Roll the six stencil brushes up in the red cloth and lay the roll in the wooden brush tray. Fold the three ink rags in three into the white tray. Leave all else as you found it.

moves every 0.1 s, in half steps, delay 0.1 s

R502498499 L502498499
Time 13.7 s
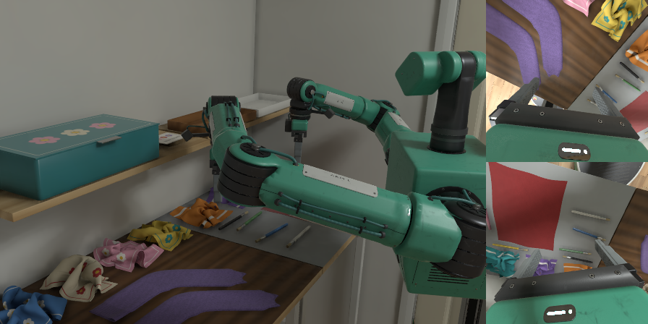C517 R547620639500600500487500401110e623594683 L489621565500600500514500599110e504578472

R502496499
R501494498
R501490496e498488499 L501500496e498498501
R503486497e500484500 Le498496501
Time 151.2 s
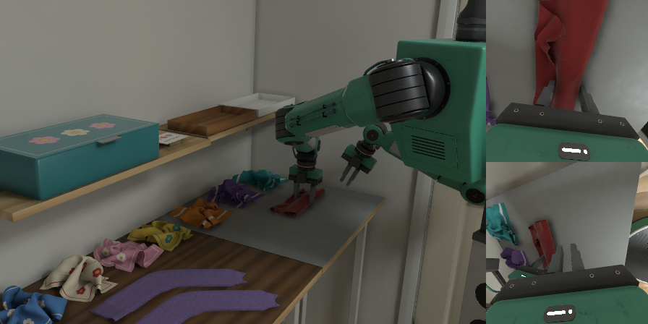C517 R596655687464591521579542455016e693637635 L560673683500600501587500450045e537583598

L501500496500500500493
hold
L499500498500500500496
L501498498
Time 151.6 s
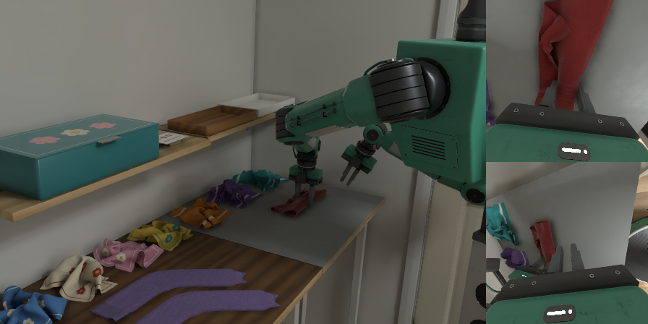C517 R596655687464591521579542455016e693637635 L560674683500600500587500450036e537583598

hold
L501498498500500500495
hold
hold
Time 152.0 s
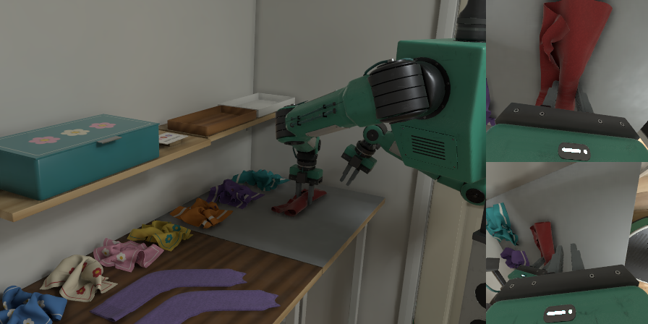C517 R596655687463591521579542455016e693637635 L561673683500600500587500450033e538583599

L499500496500500500496
hold
hold
L501500498500500500504
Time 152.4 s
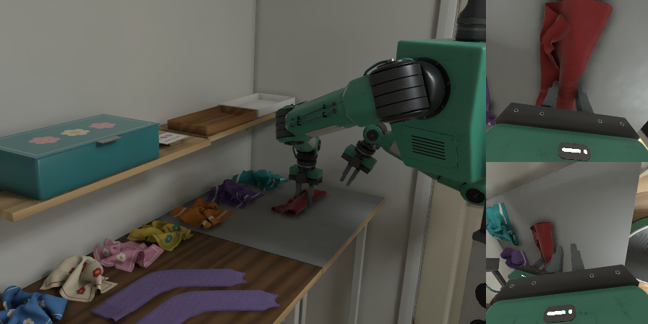C517 R596655687464591521579542455016e693637635 L561673683500600500587500450033e537583599

hold
L499500496500500500504
hold
hold
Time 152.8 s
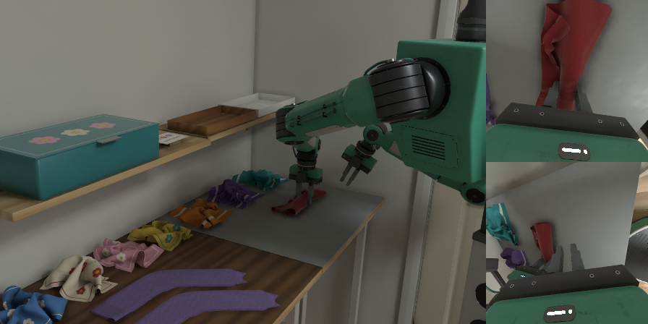C517 R596655687464591521579542455016e693637635 L560673683500600500587500450031e537583599

hold
L501498498
L499494498
L499490498500500500504e499490504
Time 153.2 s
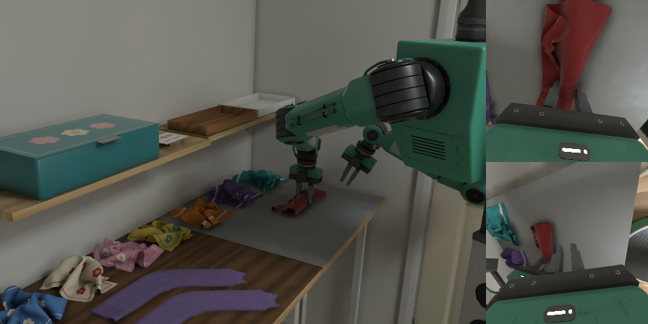C517 R596655687464591521579542455016e693637635 L561673683500600500587500450029e537583599

L499486498500500500504
L499484498500500500504
L496480499500502500504
L496478499500502500504
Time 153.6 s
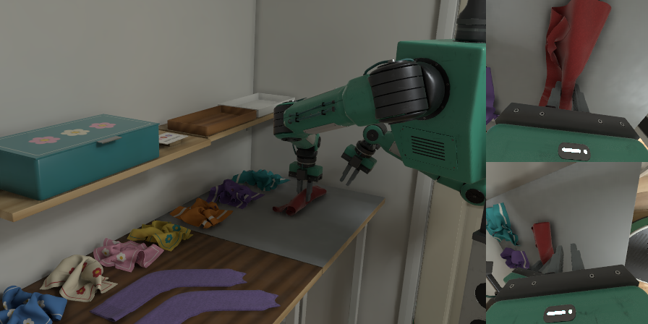C517 R596655687463591521579542455016e693638635 L560670683500600500587500450021e536581599

L498480499500500500504
L499480498500500500504
L497478497
L495474494501500498504
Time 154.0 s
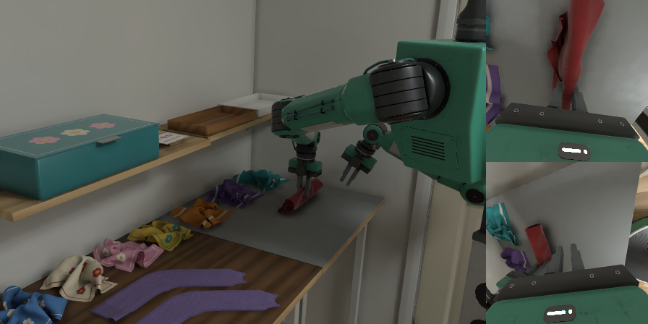C517 R596655687463591521579542455016e693638635 L559666683500600500586500449016e535579599

L495470490501500498504
L494468486
L494466484
L492466485
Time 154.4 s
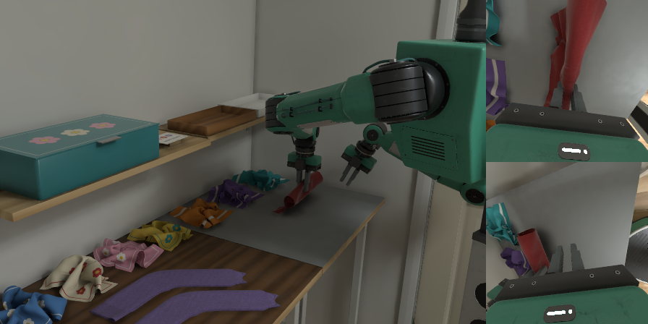C517 R596655687464591521579542455016e693638635 L558660681500600500586500449016e530576597

L494466486500500500504e481476494
L494466484
L493466481
L492468477
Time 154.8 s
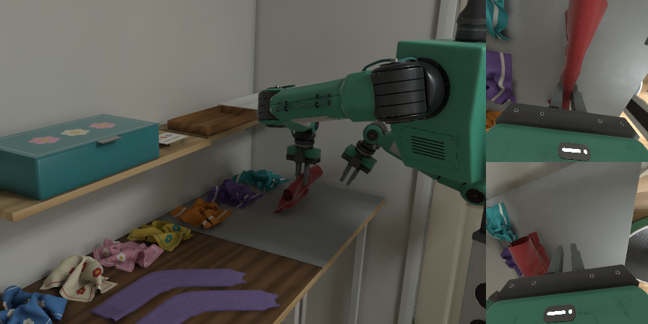C517 R596655687463591521579542455016e693638635 L557653679500600500586500449015e525570595

L489468474
L490470472
L489472467
L488472465
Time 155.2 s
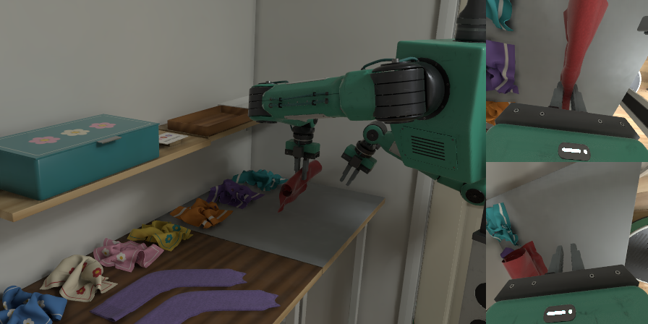C517 R596655687463591521579542455016e693638635 L554646672500600500586500449015e516566590

L486472464
L486472464
L488472465
L489476467e477482478
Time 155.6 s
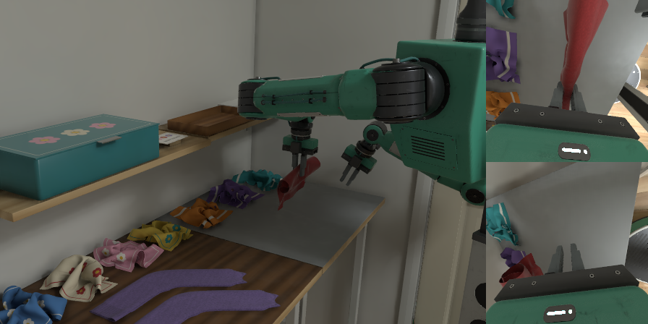C517 R596655687463591521579542455016e693638635 L552641666500600500586500449015e511563585

L492480472e482480484
L493484481e487488488
L495488488
L498492493
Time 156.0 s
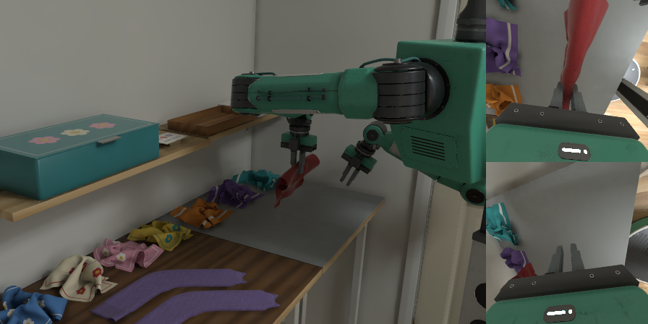C517 R596655687464591521579542455016e693638635 L550638661500600500586500449015e506560581

hold
hold
hold
hold
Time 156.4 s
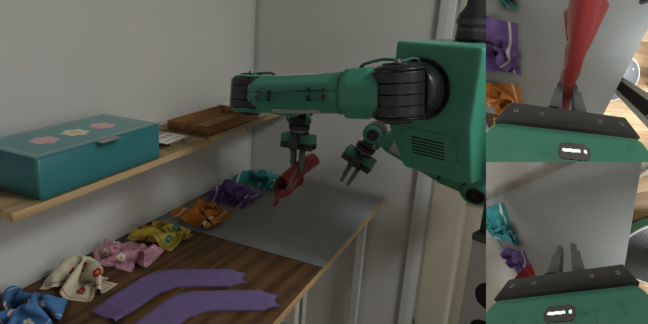C517 R596655687464591521579542455016e693638635 L549637661500600500586500449015e506559581

hold
R501498498
hold
hold
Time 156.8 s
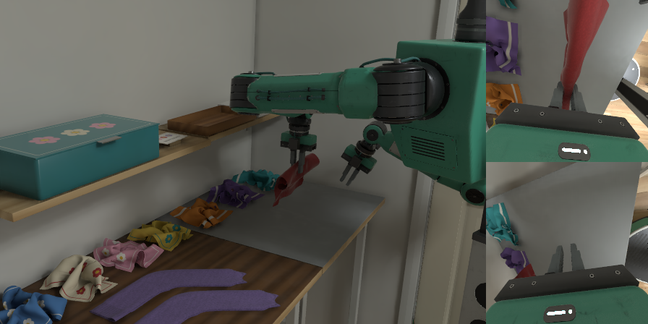C517 R596655687464591521579542455016e693638635 L549637661500600500586500449015e506559581

hold
hold
hold
hold
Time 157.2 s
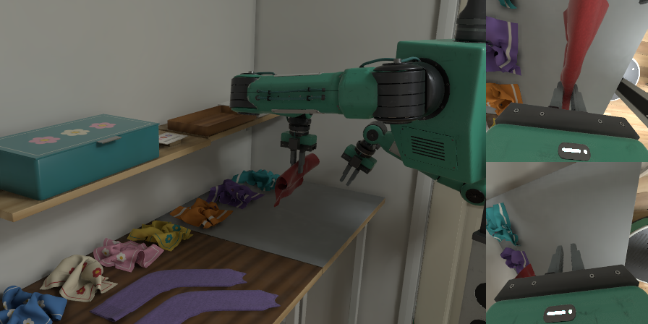C517 R596655687464591521579542455016e693638635 L550637661500600500586500449015e506559581

hold
hold
hold
hold
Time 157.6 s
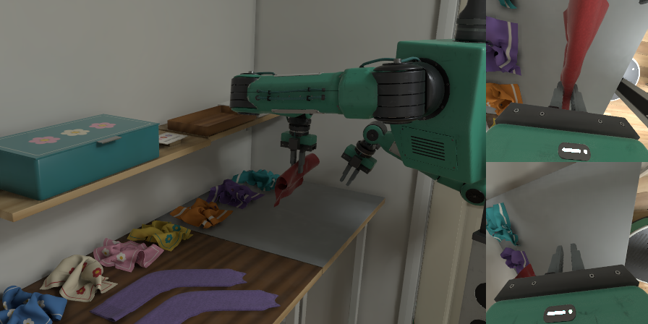C517 R596655687464591521579542455016e693638635 L550637661500600500586500449015e506559581

hold
hold
hold
L497492495502500501500
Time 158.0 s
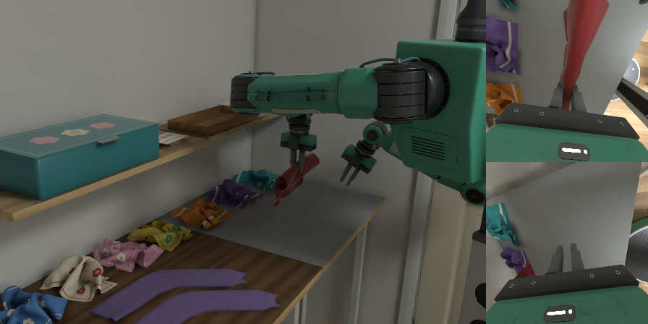C517 R596655687464591521579542455016e693638635 L550637661500600500586500449015e506559581

L496484493
L493470488
L489460482501500502500
L486452479
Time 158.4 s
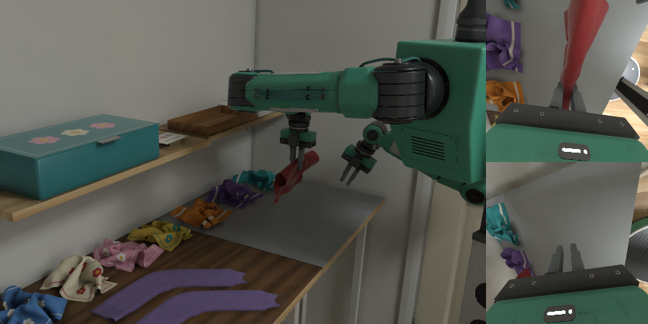C517 R596655687464591521579542455016e693638635 L548632659499600501586501449015e503556578

L484446478501498502500
L484442476
L484442476501500502500
L484444476e484462478
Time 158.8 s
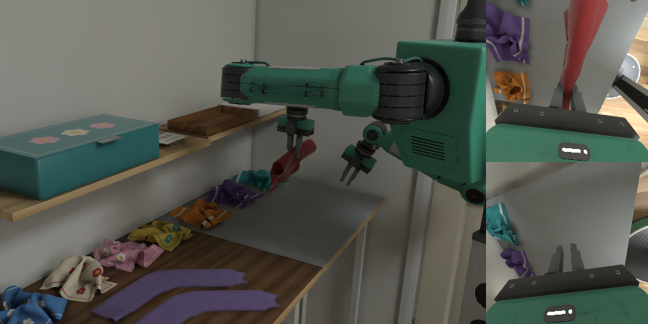C517 R596655687464591521579542455016e693638635 L545621655498600502587503450015e500551574

L484442476501500502500
L484442476
L484442476501500502500
L484442476
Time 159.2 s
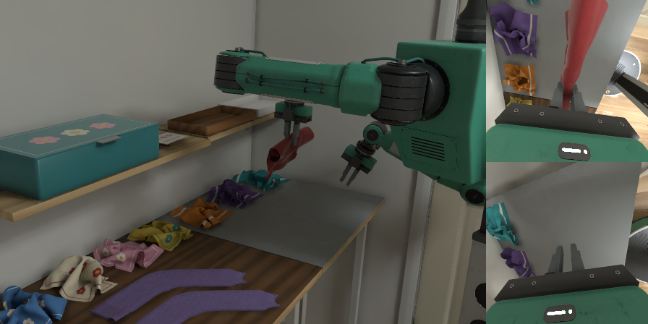C517 R596655687464591521579542455016e693638635 L541608649496600503586505450015e496542567

L484442476501500502500
L484444476
L484444478501500502500
L484444478e494466479
